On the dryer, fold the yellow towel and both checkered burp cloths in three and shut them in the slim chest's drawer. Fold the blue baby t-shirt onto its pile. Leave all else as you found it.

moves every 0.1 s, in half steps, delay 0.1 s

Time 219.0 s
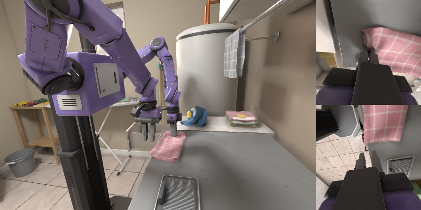C514 R487569382497600501597503477020e458462324 L516590430499600498472498404008e505468480

L494446492520500495500e476464474
L495436490520500495500e475460480
L492426485516500496500e474458488
L491418481511500497500e470454495
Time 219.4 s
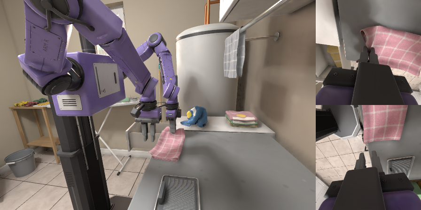C514 R487569382497600501597503477020e458462324 L516581429502600508472508404007e501462476

L490410476509500496500e468452501
L490404478507500498500
L489398482504502499500
L489394488499506502500
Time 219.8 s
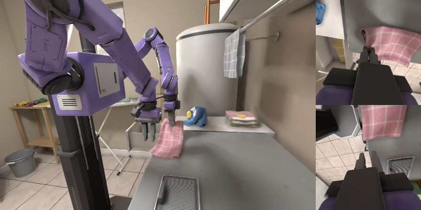C514 R487569382497600501597503477020e458462324 L514567425504599511472512405007e496454477

L489386495494510505500e468456561
L487378500488514505500e470460581
L484380504486516506500e471468592
L484388506483518508500
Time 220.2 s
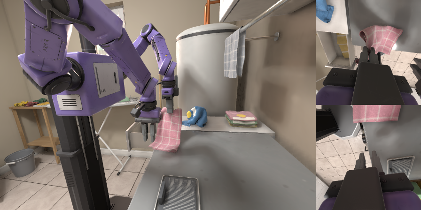C514 R487569382497600501597503477020e458462324 L513550425503600507466507406007e491448487

L481410509485522508500
L482430513485530508500
L484448520487536509500
L486458527489540509500
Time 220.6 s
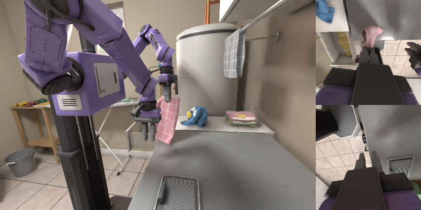C514 R487569382497600501597503477020e458462324 L510538426499600499454498411007e488446500

L487466538491542510500
L487472546491544510500
L489476553490544507500e498536585
L490482557490544507500e496540584
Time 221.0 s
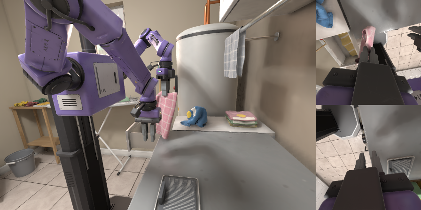C514 R487569382497600501597503477020e458462324 L508532433493600493433491426007e488450511

L491488554492538506500e495540576
L493494546494530507500
L495496530
L497498516499510502500
